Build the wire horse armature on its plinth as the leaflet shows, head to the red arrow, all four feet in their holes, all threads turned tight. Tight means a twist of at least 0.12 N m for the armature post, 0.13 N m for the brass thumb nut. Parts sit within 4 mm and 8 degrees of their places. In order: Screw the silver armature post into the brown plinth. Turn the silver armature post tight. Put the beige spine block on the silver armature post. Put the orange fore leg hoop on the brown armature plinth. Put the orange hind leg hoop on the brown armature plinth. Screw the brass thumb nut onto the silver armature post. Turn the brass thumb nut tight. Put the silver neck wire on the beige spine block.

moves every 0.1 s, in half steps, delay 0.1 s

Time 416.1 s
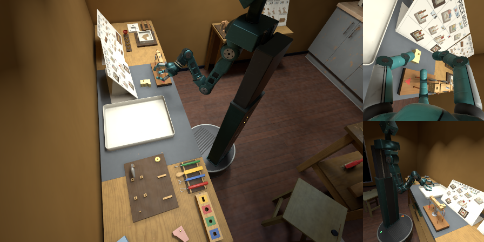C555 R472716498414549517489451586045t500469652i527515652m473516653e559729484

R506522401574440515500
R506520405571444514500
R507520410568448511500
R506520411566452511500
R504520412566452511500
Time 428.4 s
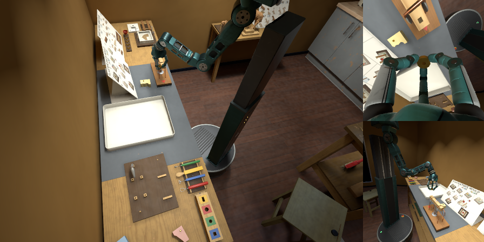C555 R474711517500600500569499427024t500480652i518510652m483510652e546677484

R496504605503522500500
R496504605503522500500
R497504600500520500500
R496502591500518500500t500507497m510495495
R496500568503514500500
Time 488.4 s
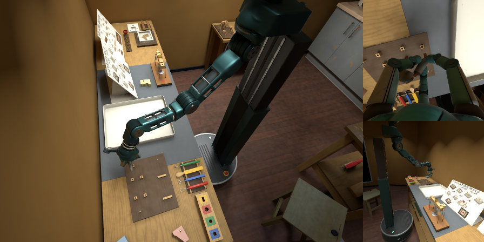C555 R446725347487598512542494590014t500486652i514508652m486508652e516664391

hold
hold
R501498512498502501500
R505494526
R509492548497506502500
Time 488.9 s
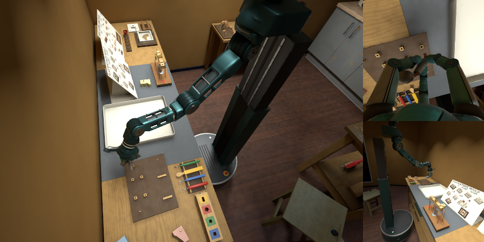C555 R446725348487598512543495590014t500486652i514508652m486508652e517665392

R510488570494510502500
R514488589496514501500t500505498i491496496m509495495
R516486598496516501500t500506498i490495495m510494495
R517486602497516502500t500507497i489495494m512494494
R518486604497514502500i488494494
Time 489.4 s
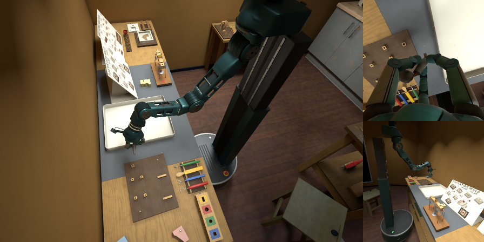C555 R450721370486599508553500585014t500486652i514508652m487508652e525678405

R519488606497510502500i488494494
R518488607497506502500i489495494
R516486605500502503500i489495494
R516486605501498504500
R516486605
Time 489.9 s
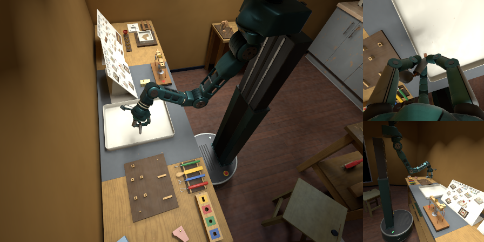C555 R455717399482598506558505581013t500486652i513508652m487508652e534687420

R519486606501498502500i489495495
R518488604502498503500
R516488605
R516486605503500500500
R518486604504500502500i490496495m511494494
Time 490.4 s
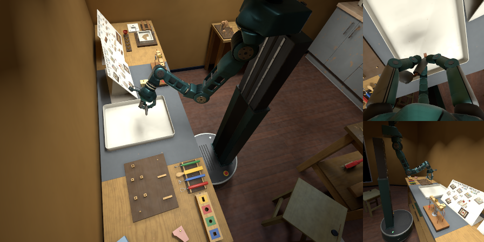C555 R460714429479598507556506582013t500486652i513508652m487508652e539689431

R517488602i489495495m512493494
R517488602503500498500i490496495m511494494
R516488605503502498500t500505498i492497497m509495495
R516488605503502498500i492497497
R518488604503500498500i492497497
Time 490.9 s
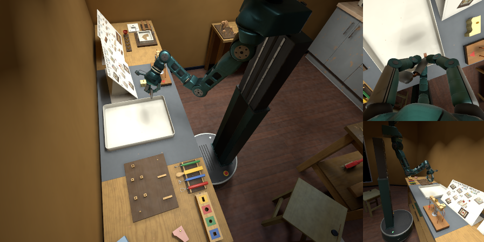C555 R465710458479597509557505582014t500486652i514508652m486508652e539688442

R518488604503500498500i492497496
R518490604502500496500i492497496
R516490605502498496500i491497496m510495495
R516490605501498494500i492497497
R516490605501498494500i492497496
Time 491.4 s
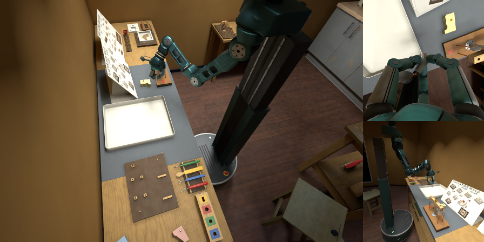C555 R469708487481598510556502583014t500486652i514508652m486508652e536682456

R516490605501496494500i491497496
R518492604499494496500i491497496
R518494601499494496500t500506497i490497496m511494494
R518496597499494496500t500507496i489496495m512493493
R513500588499494496500t500508496i489496495
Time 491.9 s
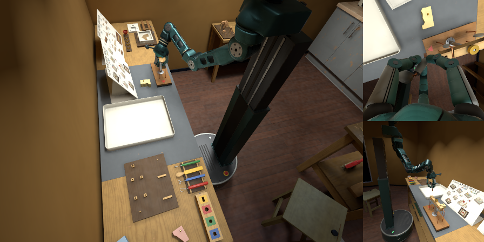C555 R474706515486599508552500586014t500486652i514508652m486508652e533669475

R511504574499494496500i489496495
R510508560499494498500t500507497i489496495
R508510544499494498500i489496495
R506510528i489496495
R504508515500498500500i489496495
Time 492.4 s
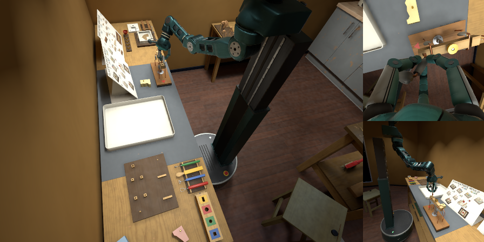C555 R477708533488599506547501589013t500486652i514508652m487508652e530651490

Rt500506498i490497496m510494495
R498500501t500504498i492498497m509495496
Ri492498497m509495495
Ri492498497
Ri492498497
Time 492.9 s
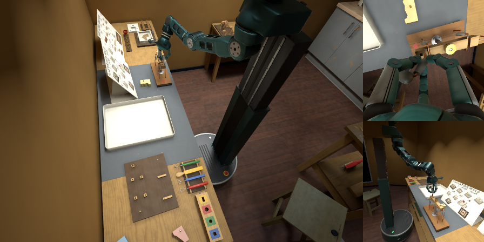C555 R477708534488599506546501589014t500486652i514508652m486508652e530647492

Ri492498497
Ri492498496
Ri492498496
Ri492498497
R500500497502500499500i492498497
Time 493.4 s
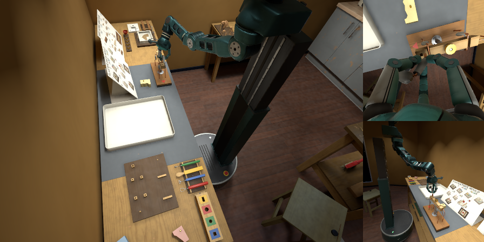C555 R477708534488599506546501589014t500486652i514508652m486508652e530647492

R502500493i492498497
R503502490500500497500i492498497
R502504489502500496500i492498497m510494495
R502506489i492498497
R501508492502500499500i492498497
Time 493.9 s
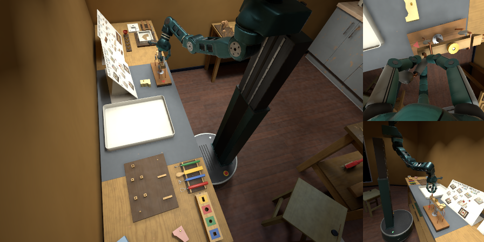C555 R478709532490599507546498589014t500486652i514508652m486508652e530651490

R502508496i492498497
R502506499i492498497
Ri492498497
R500500500i492498497
Ri492498497
Ri492498497
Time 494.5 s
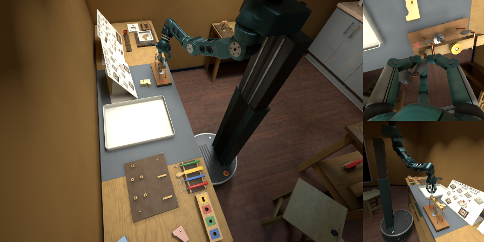C555 R478711531490599508546498589014t500486652i514508652m486508652e530653489

Ri492498497
R500502500i492498497
R500506500i492498497
R500510500i492498497
R502514499i492498497
R500514500i492498497
